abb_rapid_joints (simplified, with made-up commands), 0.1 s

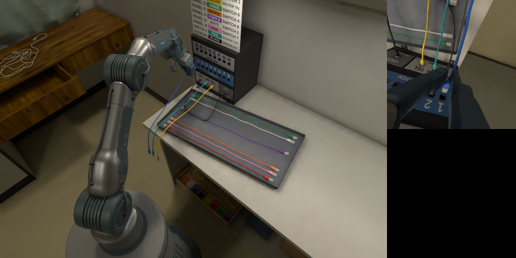R joints -31 49 62 -14 51 36, 723 356 898, 36 -1 -93, -3 100 -2, 10. Torso joints 73. Base. Camera 61 -424 1681, 40 50 -77, 70 -71 -9
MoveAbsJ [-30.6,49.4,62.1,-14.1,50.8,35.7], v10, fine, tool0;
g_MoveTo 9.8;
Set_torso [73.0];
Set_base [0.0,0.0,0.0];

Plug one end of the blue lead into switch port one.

MoveAbsJ [-30.7,49.4,62.0,-14.1,50.8,35.7], v10, fine, tool0;
g_MoveTo 0.0;
